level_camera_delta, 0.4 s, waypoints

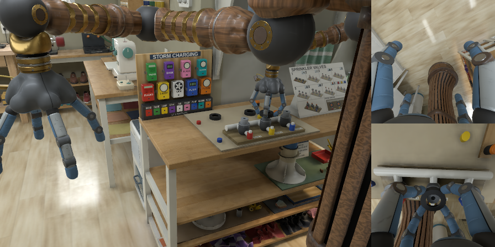R 400 516 1294, 0 100 0, 93 0 -36, 60, tips 0 -39 178, 40 0 178, 0 40 179, -40 0 178. L -293 312 551, 0 100 0, -65 1 76, 195, tips 0 110 179, 110 0 179, 0 -110 179, -110 0 179. Camera 639, 0 41 91, 100 0 0

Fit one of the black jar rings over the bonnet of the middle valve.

R500522500500500500485t500509497i487499495m500487496r512501496 L500500500
